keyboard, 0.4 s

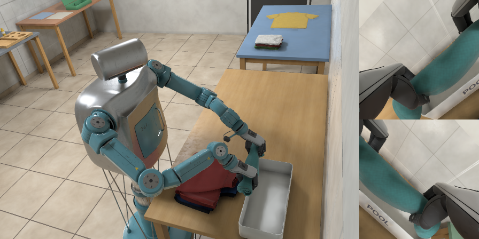R 155 1004 880, 8 100 -3, 94 -8 -34, 9, tips 16 26 124, 21 51 124, 4 49 126. L 221 1005 1053, 8 100 -3, -94 9 34, 10, tips 16 -25 125, 21 -51 126, 4 -49 126. Base. Camera 1971, -8 58 81, 99 13 0

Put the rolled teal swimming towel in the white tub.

R> d30 f3 s30 e1 j1 x9 L> d31 f2 s30 i1 j1 x10
